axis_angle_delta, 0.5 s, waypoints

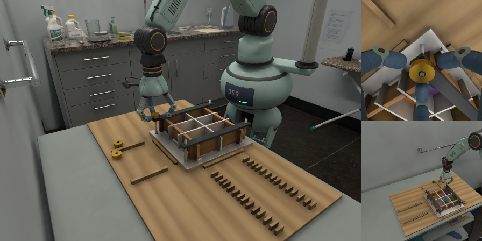R 521 -51 87, 0 0 -100, -100 -9 0, 41, tips 0 -29 132, 24 15 132, -25 15 132. Base. Camera 975 500 446, -64 -61 -46, -69 73 -1

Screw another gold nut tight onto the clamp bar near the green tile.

position: -2.8 0.0 3.8; rotation: 0.00 -0.01 1.00 16.9; gripper: 4.2; thumb: 0.0 0.0 0.1; index: 0.1 0.1 0.0; middle: -0.1 0.0 0.0
base: 0.0 0.0 0.0
